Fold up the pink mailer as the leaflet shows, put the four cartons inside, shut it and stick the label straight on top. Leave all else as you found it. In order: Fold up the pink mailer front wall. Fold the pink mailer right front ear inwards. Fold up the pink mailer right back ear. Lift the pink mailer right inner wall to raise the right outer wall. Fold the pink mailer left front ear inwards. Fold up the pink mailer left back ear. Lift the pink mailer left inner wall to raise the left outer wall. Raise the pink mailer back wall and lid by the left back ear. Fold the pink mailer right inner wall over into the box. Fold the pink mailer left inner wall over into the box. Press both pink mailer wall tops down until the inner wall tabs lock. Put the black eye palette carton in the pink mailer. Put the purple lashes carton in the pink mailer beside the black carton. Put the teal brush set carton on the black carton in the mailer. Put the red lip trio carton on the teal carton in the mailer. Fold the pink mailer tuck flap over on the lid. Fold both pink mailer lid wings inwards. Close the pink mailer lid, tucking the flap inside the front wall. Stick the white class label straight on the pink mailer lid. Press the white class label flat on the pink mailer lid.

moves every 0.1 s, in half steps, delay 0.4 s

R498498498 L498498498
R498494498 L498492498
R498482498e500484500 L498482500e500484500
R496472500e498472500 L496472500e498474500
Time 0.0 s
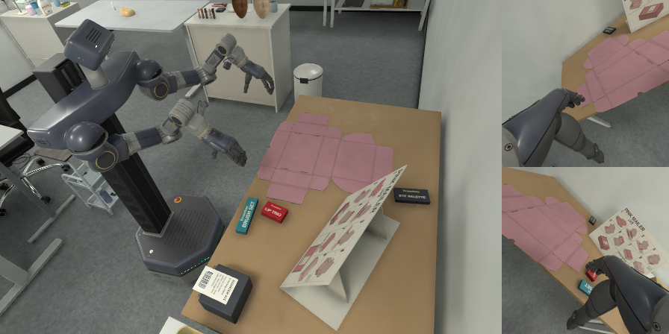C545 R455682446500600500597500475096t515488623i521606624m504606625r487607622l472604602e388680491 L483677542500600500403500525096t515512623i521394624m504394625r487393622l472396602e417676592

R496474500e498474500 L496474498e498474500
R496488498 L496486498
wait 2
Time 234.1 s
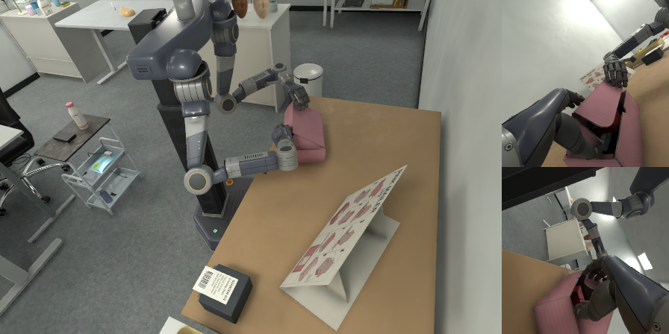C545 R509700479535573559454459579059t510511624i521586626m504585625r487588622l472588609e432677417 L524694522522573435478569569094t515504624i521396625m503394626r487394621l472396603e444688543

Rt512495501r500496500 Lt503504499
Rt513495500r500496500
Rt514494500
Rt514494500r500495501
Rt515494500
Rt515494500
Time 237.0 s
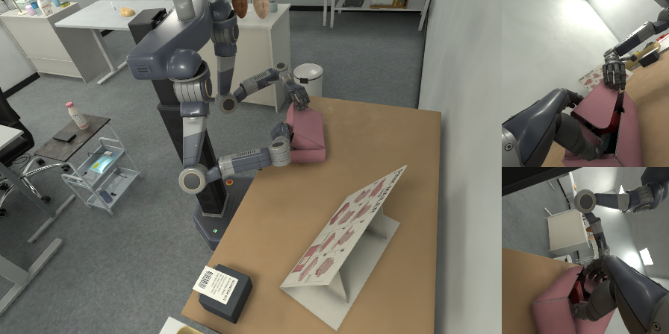C545 R510700480547574549461468586061t514509624i521586626m504585625r488586622l472588609e427678420 L524694522519573434481569570094t516504623i521396625m503394626r487394621l472396603e445689546

R502520500487514494500e484472471 L497506492516516504500i501500500
R498520498487504494500t517491499e499470465 L495508489522520505500
R497520495489496494500e508470461 L494510487528522504500
R497520493489492492500t516490499e516470460 L492514485530522502500i503502501
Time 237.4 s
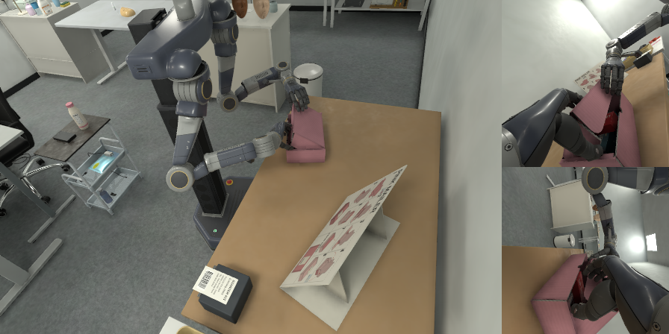C545 R511700482563572529478481596062t516509624i521586626m504585625r488586622l472588609e416677422 L524694522515575436483566573095t517505623i520395624m503394626r487394621l472396603e446690551

R497518492489488492500r498500500e517470464 L492516485532520503500
R497518490489488492500t515491499e513480478 L492518485534520501500i503503501
R499518490491490493500 L492518485532516501500i503503501
R501514490494494497500t514491499 L493512489520510499500
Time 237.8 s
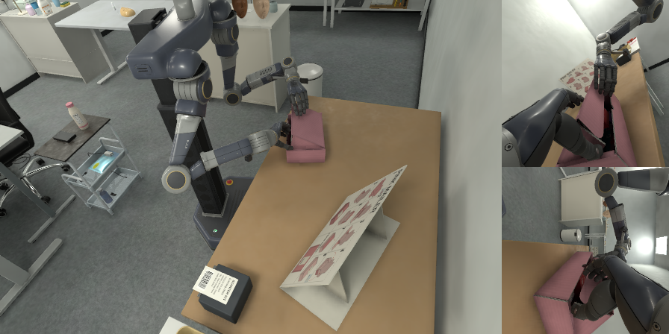C545 R510702482568570522476493597062t516508624i521586626m504585625r488585622l472588609e415670414 L522696520504585447493553585095t517504623i519394624m503394626r487394621l472396603e450693567

Li504502501
R505508495t509498499r499496501 L497506495504502501500
Rt495505501r500494501
Rt488508501r500493501
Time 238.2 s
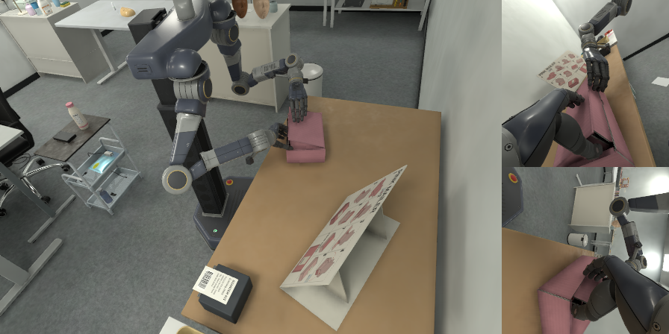C545 R509703482571566523467504594065t517505624i521586626m504585625r487588621l472588609e418665408 L521699518498594466503534594093t517503623i520395624m503394626r487394621l472396603e462690585

Rt488507501r500492500
Rt492507500 Li501500500
Rt492508500r500492500 Lt500503500
Rt493509500
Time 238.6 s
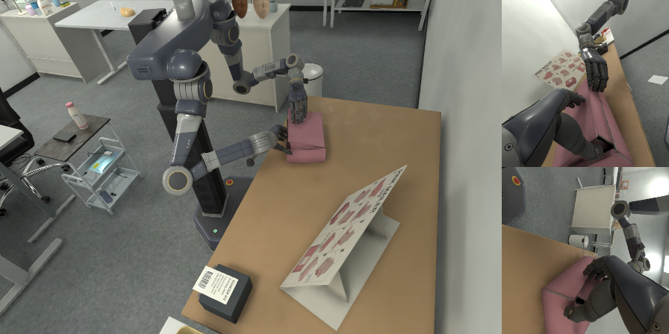C545 R509705481570567523466503594069t525501624i521586626m504585625r487590622l472588609e418665408 L521699518498595468504532595094t517504623i522396625m503394626r487394621l472396603e463690586

Rt493510500r500493500
Rt494511500
Rt495512500r500494499 Li501501500
hold
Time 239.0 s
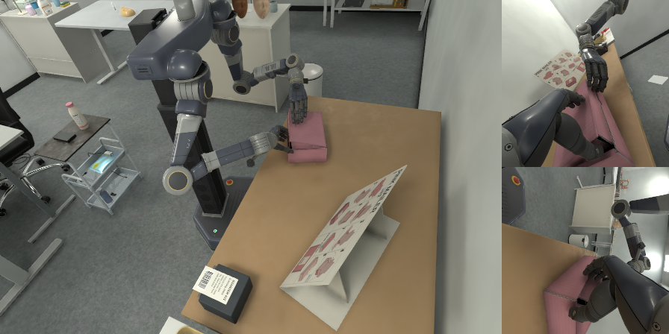C545 R509705481570567523466503594068t517503624i521586626m504585625r487587622l472588609e418665408 L521699518498595468504532595095t518505623i522395625m503394626r487394621l472396603e463690586

Rt498512500 Lt499502499
Rt502509500r500497500
Rt504507500r500498500
Rt505505500r500499500
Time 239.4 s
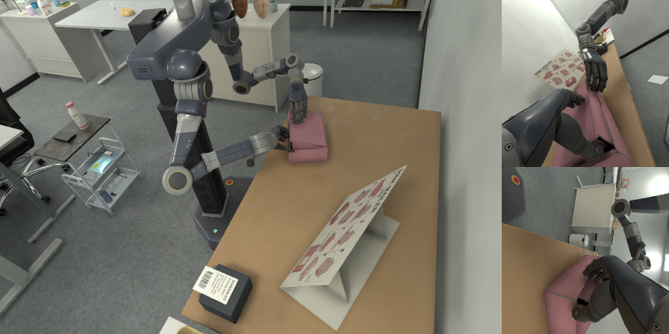C545 R509705481571567523467503594064t511506624i521586626m504585625r487584621l472588609e418665408 L521699518498595469504532595095t517505624i521395624m503394626r487394621l472396603e463690586

Rt506504500r500500501 Li501502501
Rt507503500 Li501504501
Rt508503500r499501501 Li500505501
Rt508502500 Li500506502
Rt509502500r499502500 Li501507502
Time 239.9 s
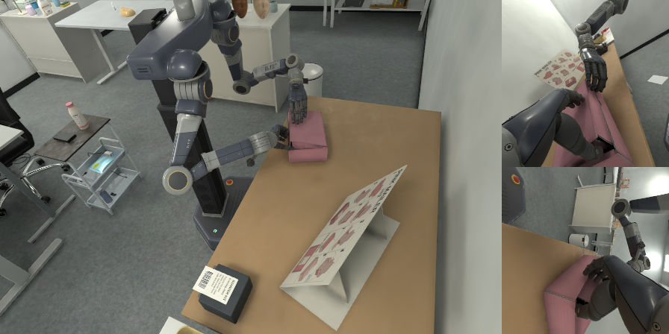C545 R509705481571567523467503594059t509512624i521586626m504585625r488583621l472588609e418665408 L521699518498595469504532595096t517506623i521395624m503394626r487394621l472396603e463690586

Rt510501500r498502500 L500504502i501509503
Rt510501501r498502500 Li501509502
Rt511501501 Lt499501500i501509502
Rt511501501r499501500 Li501509502
Rt511500501 Li501510502
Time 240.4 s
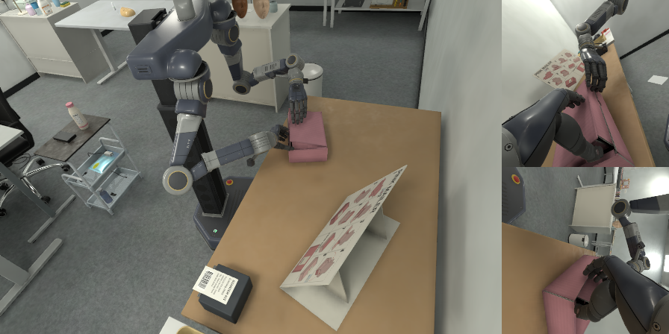C545 R510704481571567523467504594060t511511624i521586626m504585625r488584622l472588609e418665408 L521699518497595468504532595096t517506623i521397625m503394626r487394621l472396603e463690586

Rt512500500 Li500511503
Li500512503
Rt512499500 Lt498500500
Rt513499500
Rr500500499
Rt513498501
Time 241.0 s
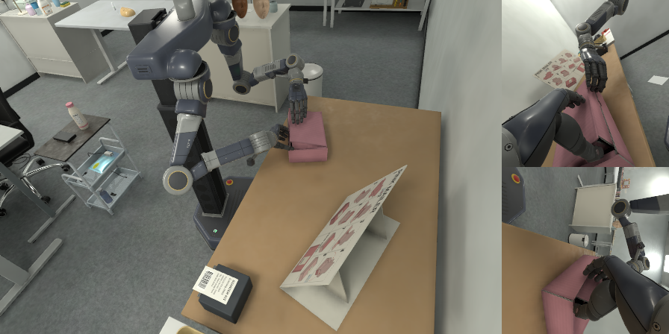C545 R510704481571566522467504594060t513510624i521586626m504585625r487587622l472588609e418665408 L521699517497595468504532595095t517507623i521398625m503394626r487394621l472396603e463690586

R498504500502502502500t513498501r501499500
R494502497t514498500 L499506504504500499500
R487498490e489482490 L501508504510498497500
R478492485e485466480 L500510502516498498500
R475486478t503501500e479456475 L500514498522500499500i500510502
R474484470t492501500e475448474 L498516498527504498500
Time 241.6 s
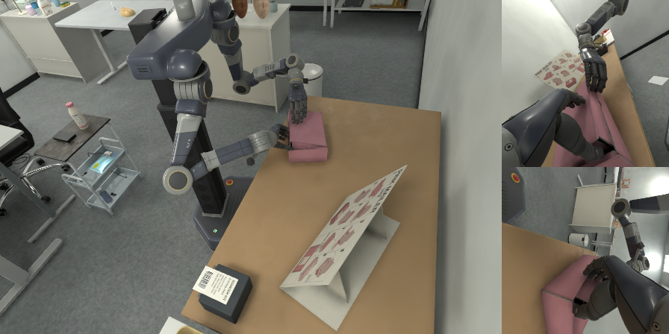C545 R510704481572566522467504594061t514509625i521586626m504585625r487586621l472588609e418665408 L521699517497595468504532595095t517507623i521399626m503394626r487394621l472396603e463690586

R473484462t489501500e471444478 L496518497529504498500
R476482458499502504500e477442477 L497522493533504499500
R482480457498506512500t496500500e492444475 L495526491537504497500m501502500
R492478458499508520500t498500500e508450475 L495528493537504497500
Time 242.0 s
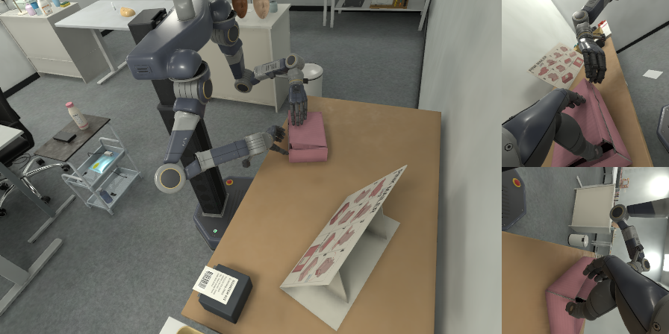C545 R505702477571567522467503594063t526507624i521586626m504585625r488586621l472588609e415659405 L521700517498597477504523597093t516504623i522398625m503394626r487394621l472396603e466689588

R501476462498512526500e524448471 L496528497535504499500m501506502
R509474465497516532500e537448469 Lm502508503
R509474467497516534500e540448471 L495528503m502510503
R509474465497516534500 Lm502511504
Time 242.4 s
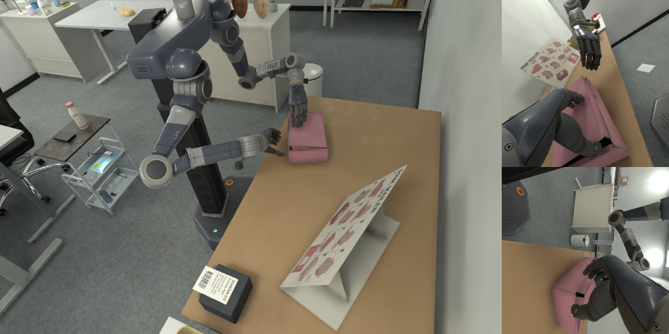C545 R500698468567571520470502595062t516508624i521586626m504585625r488586621l472588609e410646399 L521700517499599485506515599092t517498624i521393623m503390623r487394621l472396603e472687591

R509474463497516532500 L493526503532502501500m501512504
R507474463496514532500e534464487 Li499518504m501513504
R507474465495514534500 Lm501514504
R508480473498512528500 Lm501515504
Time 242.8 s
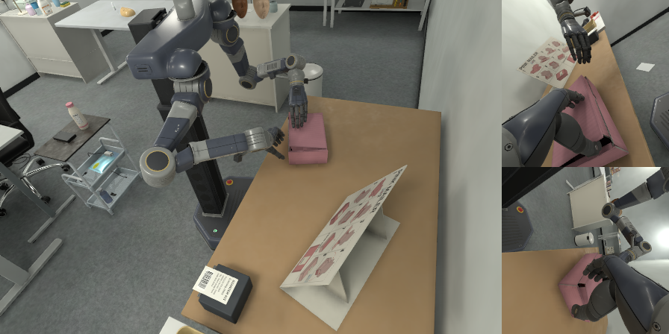C545 R501693460550586512481498598062t515508624i521586626m504585625r488586621l472588609e417635393 L521701516500599485507515599092t517497624i522392623m504389623r487394621l472396603e472687591

R504490486 Lm501516504
R501498496500502502500 Lm501517505
Lm501518505
Li498517505m501519505
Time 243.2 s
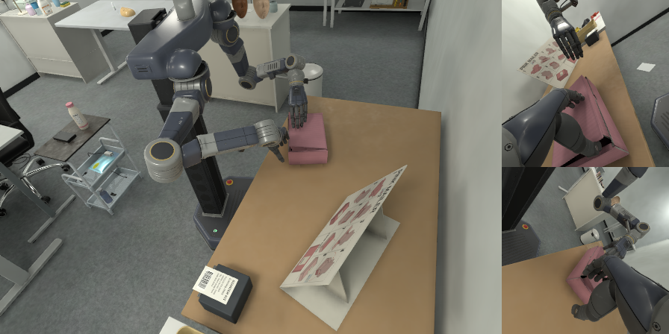C545 R502687452528596505493497600062t515508624i521586626m504585625r488586621l472588609e426625390 L521700516500599485506515599092t517498624i522392623m504389624r487394621l472396603e472687590

Li498517504m501520504
Lm501521504
R500504498 Lm501522504
Lm502523504
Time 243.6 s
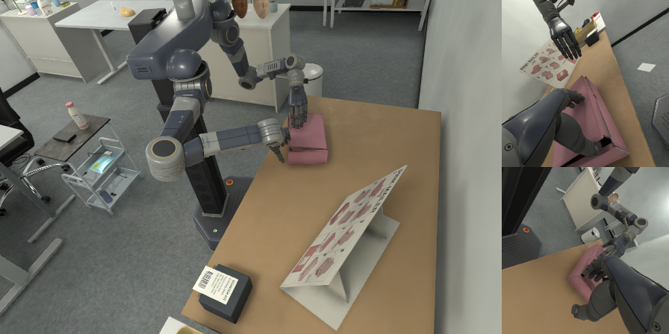C545 R502687451525597504495497600062t515508624i521586626m504585625r488586621l472588609e427624389 L521700516500599485506515599092t517498624i522393623m504390624r487394621l472396603e472687590

Lm502524504
hold
Lm502525504
Lm502526503
